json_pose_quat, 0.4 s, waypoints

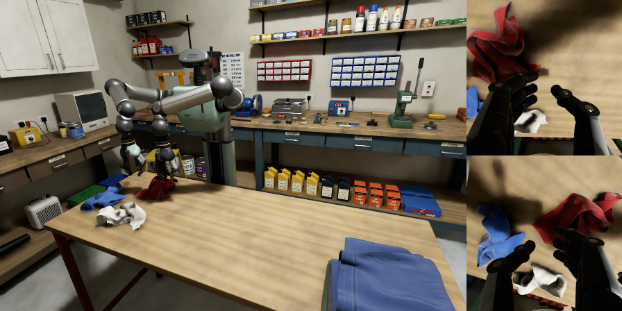R 566 -98 962, 0 0 -100, -58 81 1, 29, tips 0 -24 145, 23 23 146, 0 22 146, -23 22 146. L 547 101 966, 0 0 -100, 3 100 0, 21, tips 0 20 145, 23 -19 147, 0 -19 146, -23 -18 146. Base. Camera 1333 844 1463, -83 -42 -37, -43 90 -5
{"right": {"position": [0.566, -0.098, 0.962], "rotation": [0.001, 0.305, -0.952, -0.003], "gripper": 0.029, "thumb": [0.000, -0.024, 0.145], "index": [0.023, 0.023, 0.146], "middle": [0.000, 0.022, 0.146], "ring": [-0.023, 0.022, 0.146]}, "left": {"position": [0.547, 0.101, 0.966], "rotation": [0.000, -0.015, -1.000, 0.002], "gripper": 0.021, "thumb": [0.000, 0.020, 0.145], "index": [0.023, -0.019, 0.147], "middle": [0.000, -0.019, 0.146], "ring": [-0.023, -0.018, 0.146]}, "base": [0.000, 0.000, 0.000]}

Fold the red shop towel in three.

{"right": {"position": [0.577, -0.108, 0.910], "rotation": [0.001, 0.210, -0.978, -0.004], "index": [0.023, 0.022, 0.146]}, "left": {"position": [0.548, 0.083, 0.915], "rotation": [0.001, 0.225, -0.974, 0.004], "gripper": 0.022, "ring": [-0.023, -0.019, 0.146]}}
